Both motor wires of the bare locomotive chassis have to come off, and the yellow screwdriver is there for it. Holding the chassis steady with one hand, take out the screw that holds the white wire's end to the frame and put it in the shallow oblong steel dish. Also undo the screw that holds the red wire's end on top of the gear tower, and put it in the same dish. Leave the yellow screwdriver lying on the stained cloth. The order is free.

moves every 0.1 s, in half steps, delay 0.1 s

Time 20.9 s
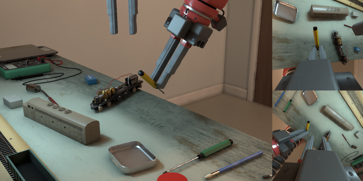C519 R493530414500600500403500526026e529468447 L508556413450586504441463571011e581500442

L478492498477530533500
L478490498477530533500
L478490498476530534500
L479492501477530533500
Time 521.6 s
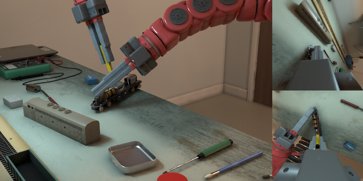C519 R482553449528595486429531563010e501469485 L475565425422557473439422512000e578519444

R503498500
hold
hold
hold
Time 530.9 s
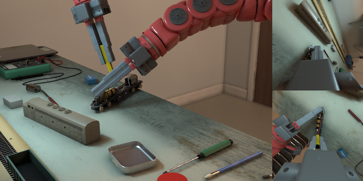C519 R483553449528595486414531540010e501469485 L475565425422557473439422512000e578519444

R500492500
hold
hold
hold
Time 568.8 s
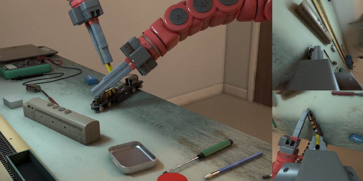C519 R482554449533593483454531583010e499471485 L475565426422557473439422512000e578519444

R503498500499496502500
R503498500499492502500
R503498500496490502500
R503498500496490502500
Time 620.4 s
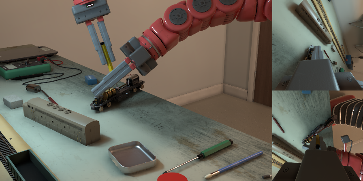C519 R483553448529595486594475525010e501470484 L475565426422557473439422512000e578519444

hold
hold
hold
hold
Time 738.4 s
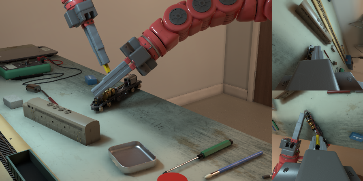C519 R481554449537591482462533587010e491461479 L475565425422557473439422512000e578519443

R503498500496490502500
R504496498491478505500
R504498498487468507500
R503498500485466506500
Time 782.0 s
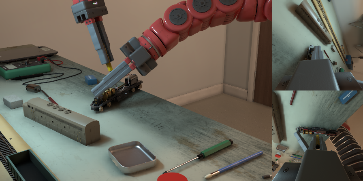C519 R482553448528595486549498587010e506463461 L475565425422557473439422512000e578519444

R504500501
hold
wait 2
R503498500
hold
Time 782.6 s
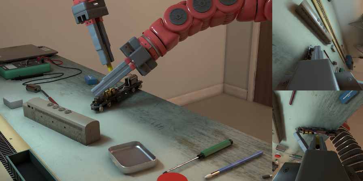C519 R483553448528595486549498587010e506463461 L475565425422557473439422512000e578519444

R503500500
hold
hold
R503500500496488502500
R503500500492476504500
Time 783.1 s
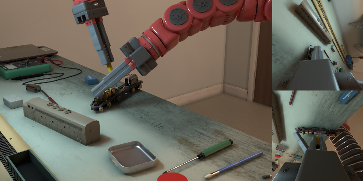C519 R483553448528595486549498587010e506463462 L475565425422557473439422512000e578519444

R502500501489468504500
R503498500491466505500
R503500500492474504500
hold
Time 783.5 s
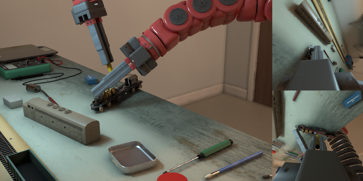C519 R482554448529595485536503593010e506464462 L475565425422557473439422512000e578519444

hold
hold
hold
R503498500496488502500
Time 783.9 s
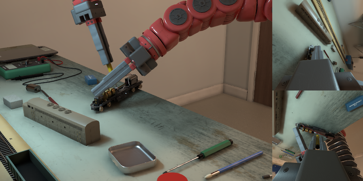C519 R482554448529595485530505595010e506464462 L475565425422557473439422512000e578519444

R504498498493476505500
R504498498491468505500
R504498498489466507500
R503500500492474504500
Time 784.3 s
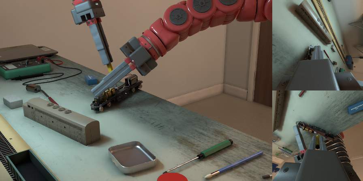C519 R483553448529595486520509598010e507464462 L475565425422557473439422512000e578519444

hold
hold
hold
hold
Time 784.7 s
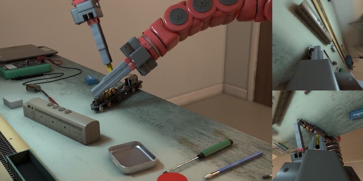C519 R482554448529595486509512599010e507465462 L475565425422557473439422512000e578519444

hold
hold
hold
R503498500
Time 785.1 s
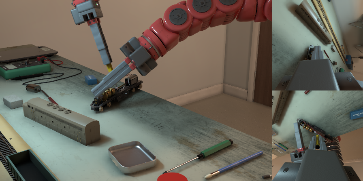C519 R482554448529595486508512599010e507465462 L475565425422557473439422512000e578519444

hold
hold
hold
hold
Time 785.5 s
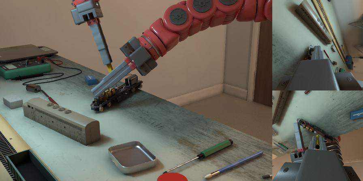C519 R482554448529595486509512599010e507465462 L475565425422557473439422512000e578519444

hold
hold
hold
hold
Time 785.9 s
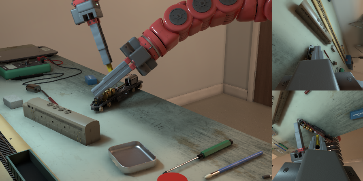C519 R482554448529595486509512599010e507465462 L475565425422557473439422512000e578519444

hold
hold
hold
hold
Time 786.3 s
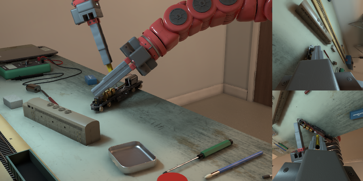C519 R482554448529595486509512599010e507465462 L475565425422557473439422512000e578519444

hold
R503496500
R501494498
R500492500
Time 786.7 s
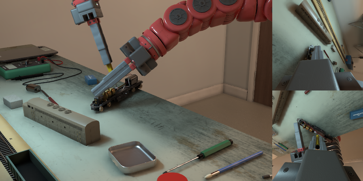C519 R482554448529595486509512599010e507465462 L475565425422557473439422512000e578519444

R500492500
hold
hold
hold
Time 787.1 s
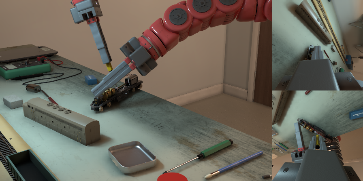C519 R482553448529595486509512599010e507465462 L475565425422557473439422512000e578519444

R503498500508526496500
R503496500515552494500
R503498500521572489500
R502496501521574489500
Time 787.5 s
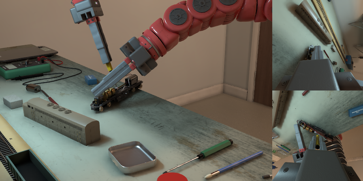C519 R482553448529595486520509598010e506464462 L475565425422557473439422512000e578519444

R503496500516556492500
hold
R503496500
hold
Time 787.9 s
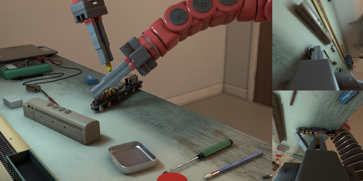C519 R482553448528595485551498586010e506462462 L475565425422557473439422512000e578519444

hold
hold
R503498500
R504500501
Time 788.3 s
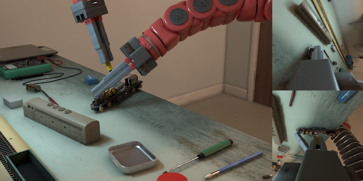C519 R482553448528595485553497585010e506462462 L475565425422557473439422512000e578519444

hold
R506500499
hold
hold
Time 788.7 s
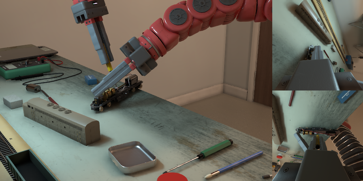C519 R482553448528595485552497585010e506462462 L475565425422557473439422512000e578519444

hold
hold
hold
R504498501
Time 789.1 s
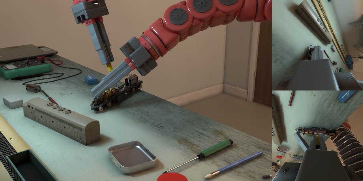C519 R482553448528595486552497585010e506462462 L475565425422557473439422512000e578519444

hold
hold
hold
hold
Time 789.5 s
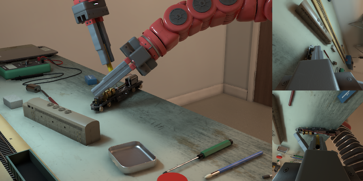C519 R483553448528595485552498585010e506462462 L475565425422557473439422512000e578519444

hold
hold
hold
hold
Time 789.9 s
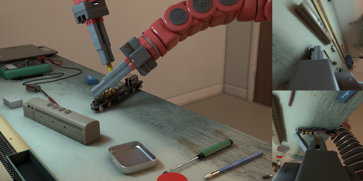C519 R483553448528595485552497585010e506462462 L475565425422557473439422512000e578519444

hold
hold
hold
hold
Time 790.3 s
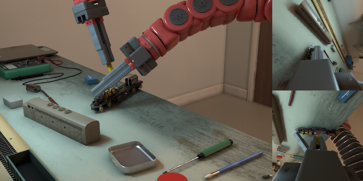C519 R483553448528595485552497585010e506462462 L475565425422557473439422512000e578519444

hold
R503494500
R502494501
hold
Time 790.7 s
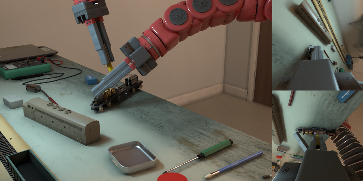C519 R483553448528595486552497585010e506462462 L475565425422557473439422512000e578519444

R502494501
hold
R503496500
hold
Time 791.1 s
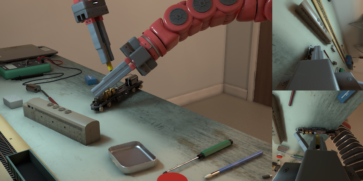C519 R483553448528595486552497585010e506462462 L475565425422557473439422512000e578519444

hold
R500496500
R499494502501508498500
R497492500513542493500
R498494499525580487500
R503496500534612483500
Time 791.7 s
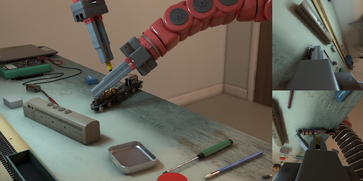C519 R482552448529595486562493578010e505462462 L475565425422557473439422512000e578519444

R503498500536618483500
R503498502525590487500
hold
hold
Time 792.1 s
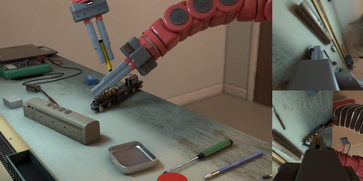C519 R482552448529595486593476529010e505460462 L475565425422557473439422512000e578519444

hold
hold
hold
R499494502
R497492500503504500500
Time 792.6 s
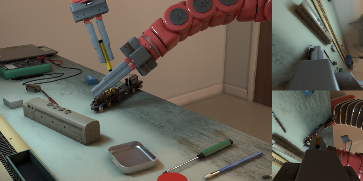C519 R482552448529595485594476525010e504460462 L475565425422557473439422512000e578519444

R499492502508524496500
R502494501515546494500
R504496501519562492500
R503498500520566490500
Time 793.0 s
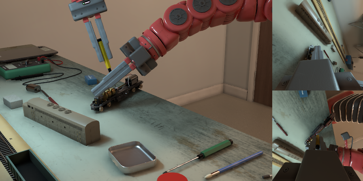C519 R481552449528595486596473509010e504460462 L475565425422557473439422512000e578519444

R502498501513548493500
R500498500508528496500
hold
hold
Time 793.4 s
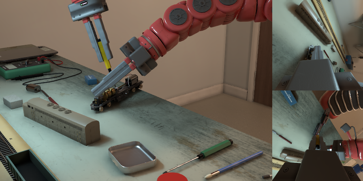C519 R481552449528595485593469482010e504460463 L475565425422557473439422512000e578519444

R503496500
hold
R502496501498500499500
R499498502498500496500
R498500503498500493500
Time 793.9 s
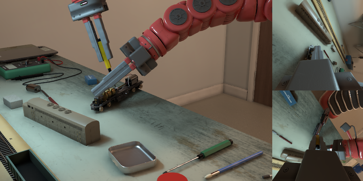C519 R481552449528595485593469482010e504459462 L475565425422557473439422512000e578519444

R498500503496500492500
R500500503496500492500
R500498503495500493500
R499498502497500495500
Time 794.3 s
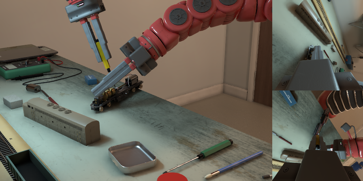C519 R481552449532593484592465482010e501462465 L475565425422557473439422512000e578519444

hold
R503498500
R504498501498500499500
hold
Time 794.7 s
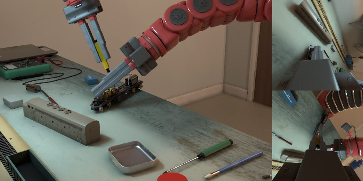C519 R480552449534592483591463483010e500464466 L475565425422557473439422512000e578519444

hold
R507502498
R511506496
hold
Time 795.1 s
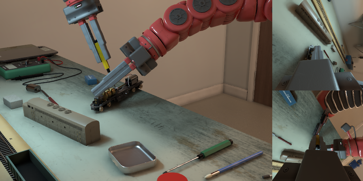C519 R480552449535592482591462483010e499464467 L475565425422557473439422512000e578519444

R508502496
hold
hold
hold
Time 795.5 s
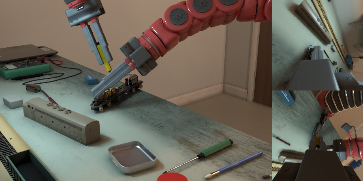C519 R481553449535592482591462483010e500464466 L475565425422557473439422512000e578519444

hold
R502498501
R503500500
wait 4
R503498500
hold
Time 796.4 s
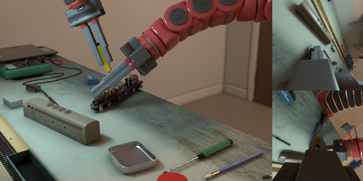C519 R481554449535592482591462483010e500465466 L475565425422557473439422512000e578519444

hold
hold
R504498501
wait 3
R502498501
hold
